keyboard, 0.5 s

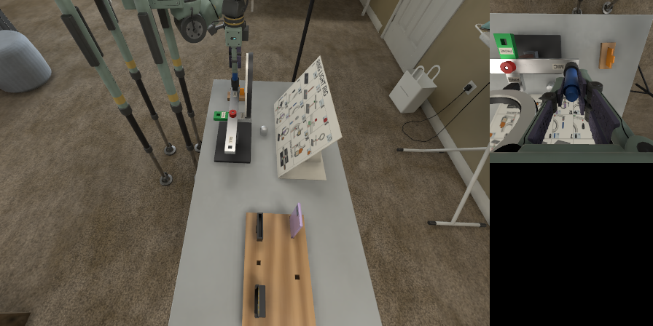R -29 484 745, 0 100 0, 3 0 100, 20. Base. Camera 1475, 1 84 54, 100 -2 0

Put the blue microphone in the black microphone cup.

> f20 x20
